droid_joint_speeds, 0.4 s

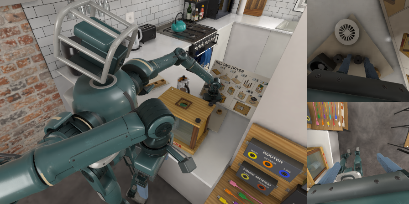R joints 150 46 -119 109 -48 95 -126, 357 -207 439, 0 0 -100, 0 -100 0, 110. L joints 88 78 -125 69 -75 56 -71, 371 604 24, 0 0 -100, 84 54 0, 38. Torso joints 487. Base. Camera 470 -428 899, -36 67 -65, 89 46 0

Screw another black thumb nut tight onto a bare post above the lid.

[0.00, 0.00, 0.00, 0.00, 0.00, 0.00, 0.00, 0.00, 0.00, 0.00, 0.00, 0.01, -0.03, -0.01, 0.03, 0.76, 0.000, 0.000, 0.000, 0.000]
